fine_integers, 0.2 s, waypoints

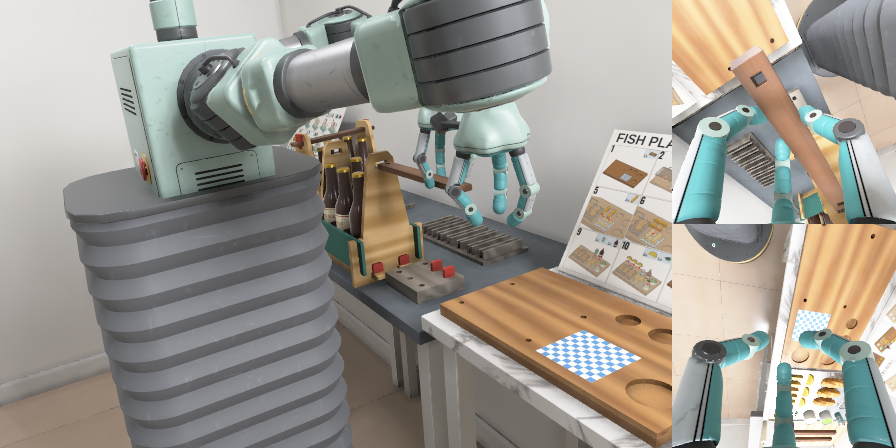R 328 -358 295, 7 3 -100, 94 -35 6, 38, tips 0 -27 147, 23 13 146, -23 14 147. L 438 -91 275, -7 1 -100, -100 0 7, 37, tips 0 26 151, 23 -14 147, -22 -14 147. Base. Camera -157 -912 538, 39 87 -31, 89 -44 -11
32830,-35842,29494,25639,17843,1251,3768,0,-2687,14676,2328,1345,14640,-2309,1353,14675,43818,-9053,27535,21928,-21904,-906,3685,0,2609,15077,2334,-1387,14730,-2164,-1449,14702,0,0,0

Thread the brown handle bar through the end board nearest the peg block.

32812,-35850,29493,25632,17841,1232,3801,0,-2684,14681,2349,1391,14638,-2321,1349,14670,43797,-7955,27598,21937,-21903,-960,2190,0,971,14502,1716,-150,14343,-1667,-299,14344,-5,-12,-2
